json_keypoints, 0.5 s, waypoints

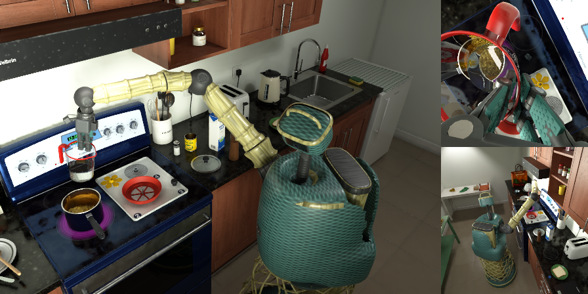R 884 -380 318, 18 -1 -98, -25 -97 -4, 9. Base. Camera 586 1014 1224, -17 -81 -57, -98 19 2
{"arm": {"points": [862.3, -379.3, 435.7, 887.7, -366.3, 318.3, 880.6, -394.0, 317.2]}, "base": [0.0, 0.0, 0.000]}

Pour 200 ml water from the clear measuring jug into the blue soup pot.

{"arm": {"points": [868.5, -381.1, 435.5, 895.4, -372.1, 318.5, 890.4, -391.5, 317.6]}}
